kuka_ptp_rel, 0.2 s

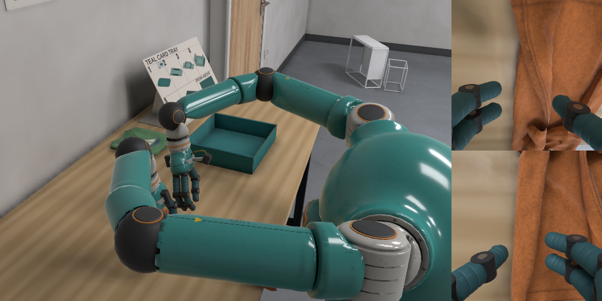R joints 108 56 -80 90 112 -86 -35, 491 -120 881, -27 13 -95, 1 99 13, 35, tips 0 -27 146, 12 25 147, -12 25 147. L joints 111 44 -79 84 -69 85 -28, 490 30 885, -25 -13 -96, 1 -99 13, 48, tips 0 33 146, 12 -32 147, -12 -32 147. Torso joints 407. Base. Camera 157 742 1548, 24 -84 -48, -96 -29 3

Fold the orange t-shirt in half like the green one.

R: PTP_REL {A1 0.27, A2 -4.07, A3 0.21, A4 -9.86, A5 -0.77, A6 -2.81, A7 -5.55}
R: GRIP(37.0)
R: SET_thumb({thumb_x 0.0, thumb_y -1.0, thumb_z 0.0})
R: SET_index({index_x 0.0, index_y 0.9, index_z 0.0})
R: SET_middle({middle_x 0.0, middle_y 0.9, middle_z 0.0})
L: PTP_REL {A1 0.65, A2 -4.27, A3 -0.39, A4 -11.20, A5 -0.31, A6 3.28, A7 -6.52}
L: GRIP(54.6)
L: SET_thumb({thumb_x 0.0, thumb_y 1.8, thumb_z 0.0})
L: SET_index({index_x 0.0, index_y -2.4, index_z 0.0})
L: SET_middle({middle_x 0.0, middle_y -2.4, middle_z 0.0})
